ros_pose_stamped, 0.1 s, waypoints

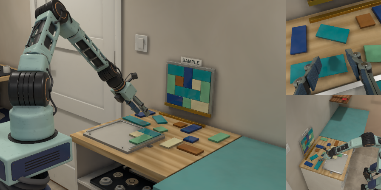R 692 141 70, 64 -13 -75, -9 -99 9, 57. Base. Camera -573 -982 640, 72 63 -28, 66 -75 2
pose: {position: {x: 0.6921, y: 0.1412, z: 0.0704}, orientation: {x: 0.936, y: -0.026, z: 0.345, w: 0.057}}
gripper: {position: 0.0571}
base: {forward: 0.0000, left: 0.0000, turn_left: 0.000}

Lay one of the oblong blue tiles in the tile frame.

pose: {position: {x: 0.7660, y: 0.1935, z: 0.0704}, orientation: {x: 0.934, y: -0.054, z: 0.351, w: 0.037}}
base: {forward: 0.0001, left: -0.0003, turn_left: 0.000}
